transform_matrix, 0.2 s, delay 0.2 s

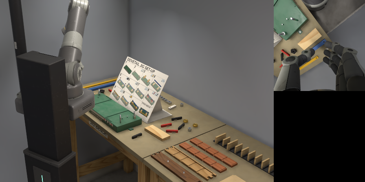R 541 393 161, 0 0 -100, -43 90 0, 29, tips 0 -27 176, 30 25 178, 0 25 178, -30 25 178. Base. Camera -1190 -1150 1053, 78 48 -40, 52 -85 0
matrix: -0.905 -0.425 -0.003 0.541 -0.425 0.905 -0.004 0.393 0.004 -0.003 -1.000 0.161; gripper: 0.029; thumb: 0.000 -0.027 0.176; index: 0.030 0.025 0.178; middle: 0.000 0.025 0.178; ring: -0.030 0.025 0.178
base: 0.000 0.000 0.000

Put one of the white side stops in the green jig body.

matrix: -0.878 -0.479 0.000 0.550 -0.479 0.878 -0.003 0.410 0.001 -0.003 -1.000 0.141
